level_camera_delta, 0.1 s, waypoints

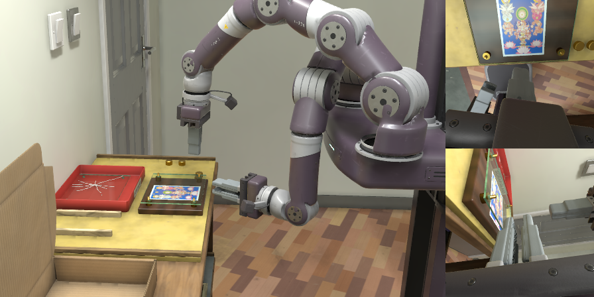R -1 531 1282, -84 -1 54, -1 -100 -3, 12. L -66 459 1355, -4 100 3, 27 -1 96, 0. Base. Camera 613, 0 32 95, 100 -1 0

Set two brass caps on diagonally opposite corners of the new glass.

R500500500500500501500 L500500497500500500500 B500498500
